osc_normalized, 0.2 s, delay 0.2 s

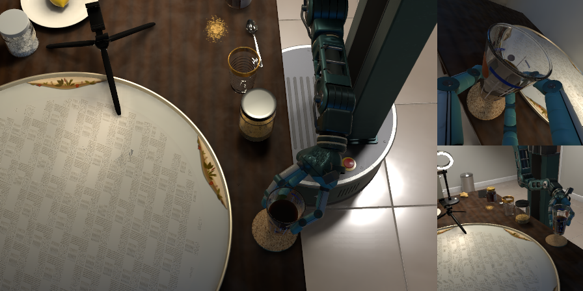R 227 533 102, 72 55 -41, 61 -79 1, 56, tips 0 -56 154, 26 15 157, -19 11 158. Camera 371 948 1294, -2 -42 -91, -100 4 0

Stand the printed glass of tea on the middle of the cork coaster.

[0.010, -0.012, -0.092, -0.007, 0.005, 0.000, 0.45, 0.000, 0.000, 0.000, 0.000, 0.000, 0.000, 0.000, 0.000, 0.000]
